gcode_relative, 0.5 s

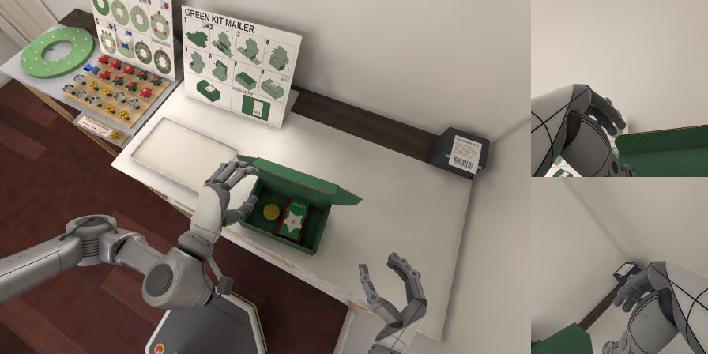R 553 -347 189, 71 64 -28, 67 -74 0, 50, tips 13 18 134, 25 84 135, 7 84 135, -12 84 131. L 569 -38 257, 79 -25 -56, -61 -36 -71, 50, tips 13 -18 134, 25 -84 135, 6 -84 136, -11 -84 131. Base. Camera 423 -171 728, 35 23 -91, 46 -89 -4

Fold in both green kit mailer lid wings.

T1 G91 G1 X62.5 Y44.2 Z5.1 A0.7 B-0.2 C3.2 S50.0
T2 G91 G1 X2.7 Y63.3 Z-27.0 A-25.2 B4.9 C2.0 S49.8
